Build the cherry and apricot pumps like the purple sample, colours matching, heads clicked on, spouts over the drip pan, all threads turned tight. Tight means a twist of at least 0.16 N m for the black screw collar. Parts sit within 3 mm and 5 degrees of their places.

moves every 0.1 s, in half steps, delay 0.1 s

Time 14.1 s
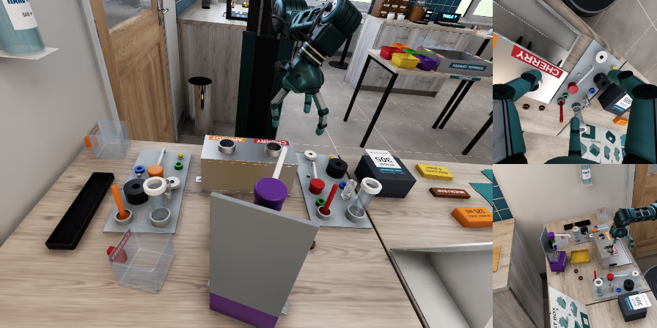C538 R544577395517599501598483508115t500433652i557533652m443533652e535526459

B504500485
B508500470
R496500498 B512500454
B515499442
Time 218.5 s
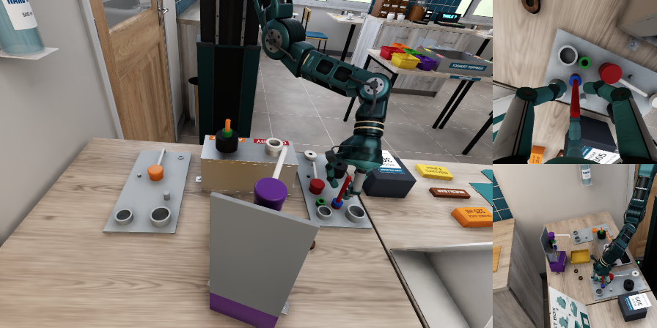C538 R574605362500600499513501599032t500476652i521512652m479512652e528535423

hold
Rt500502500i497499500m502499500
Rt500504500i495497500m504497500
Rt500504500
Rt500504500i495497500m504498500
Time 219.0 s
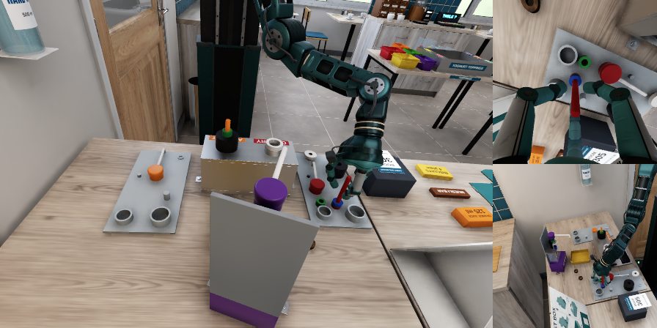C538 R574605362500600500513500599029t500477652i520512653m480512652e528534422

Rt500504500i495497500m505497500
Rt500504500i495497500
Rt500504500i495497500m505497500
Rt500504501i495497500m505497500
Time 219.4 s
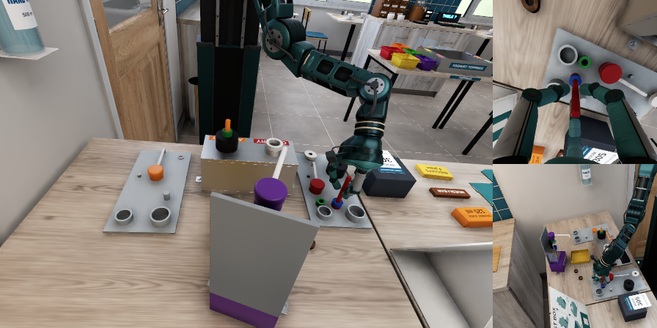C538 R574605362500600500513500599017t500482652i514508653m485509653e528534422

Rt500504501i495497500m505497500
Rt500505500i495497500m505497500
Rt500503498i496498498m503498498
Rt500506496i491495494m508495494
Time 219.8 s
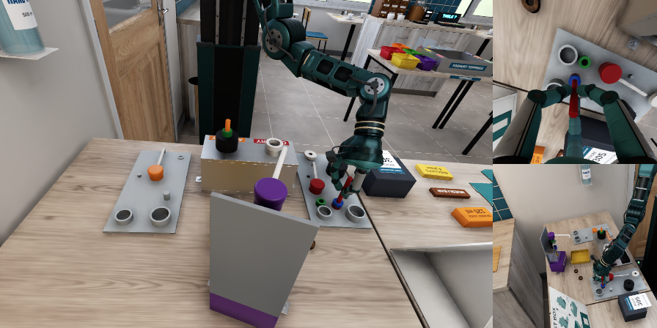C538 R574605362500600500513500599009t500486653i510506654m489506654e528534422

Rt500510494i486492490m513492491
Rt500511494i486492490m514492491
R500494500i486492492
R498474500
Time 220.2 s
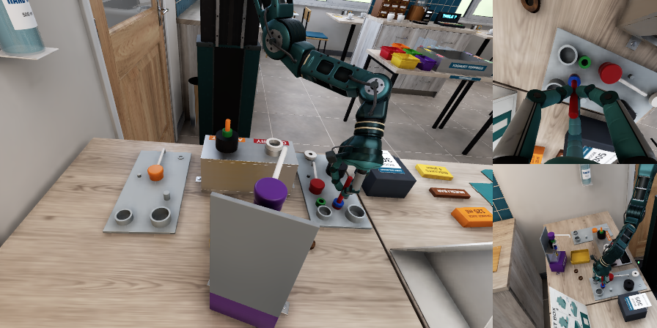C538 R574605362500600500513500599007t500487652i509505652m490506652e528534422

R490450505t500510495i487492492
R467432514
R442422524500502500500
R425422530500504500500
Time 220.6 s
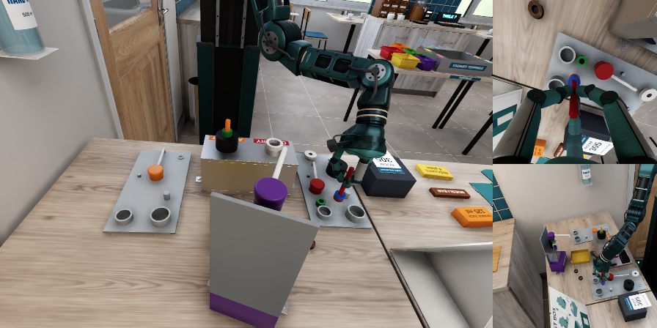C538 R572596363500600500513500599007t500487652i509505652m490506652e525537425

R419424533500506502500
R417428535502506502500
R417430535502508502500
R415434535502510502500
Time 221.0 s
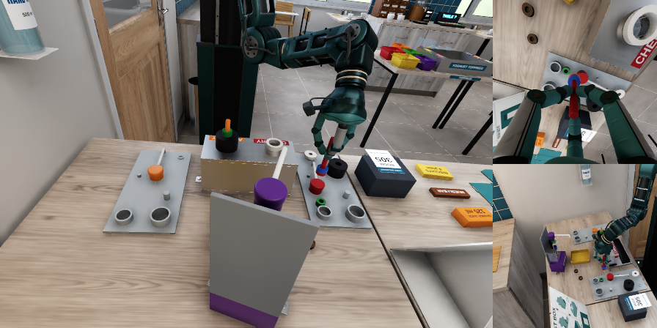C538 R556580370500600499516501599007t500487652i509505652m490506652e514542432

R411438536500510502500
R409446536500512502500
R411458536502514502500
R431486528502512500500
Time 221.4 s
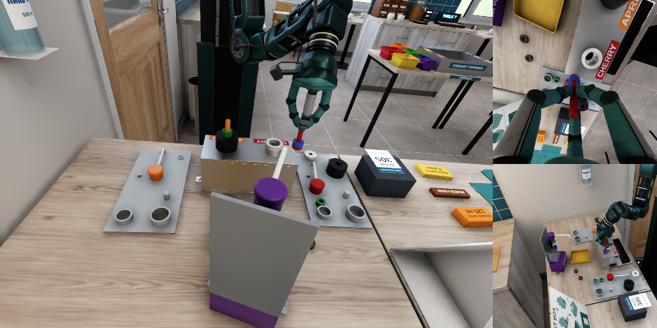C538 R538568377500600499523501597007t500487652i509505652m490506652e506545438

R454512519500508502500
R477518509500506502500
hold
hold
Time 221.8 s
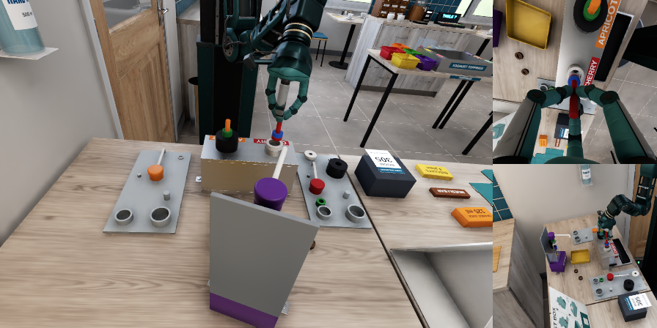C538 R527567382500600499530500595007t500487652i509505652m490506652e501546444

hold
R498504502
R496508504
R498514504
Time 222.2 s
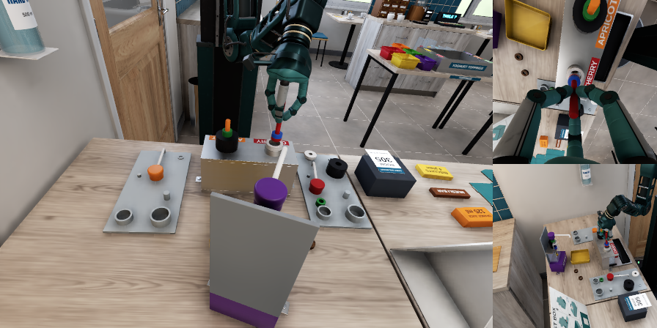C538 R527568382500600500530500595007t500487652i509505652m490506652e500546444

R500520500
R500524500
R500526500
R500532500
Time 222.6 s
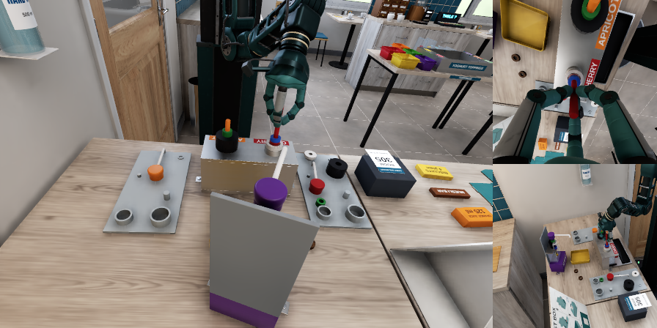C538 R527572382500600500530500595007t500487652i509505652m490506652e499546446

R500546502
R500558500
R500560500m512492493
R500534498
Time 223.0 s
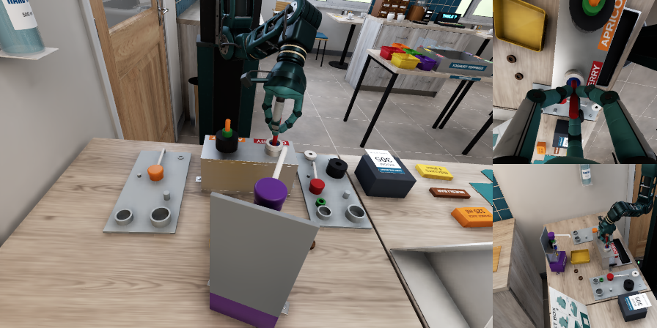C538 R527579382500600500530500595007t500487652i509505652m490506652e497546449

hold
hold
hold
hold
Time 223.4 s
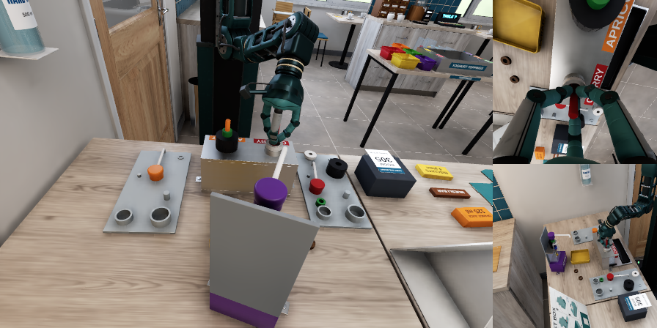C538 R527583382500600500530500595007t500487652i509505652m490506652e496546450

Rt500505498i493496496m506496497
R500502500t500501500i499500500m501500500
Rt500499500i501500500m499500500
R500500500t500498500i501501500m499501500
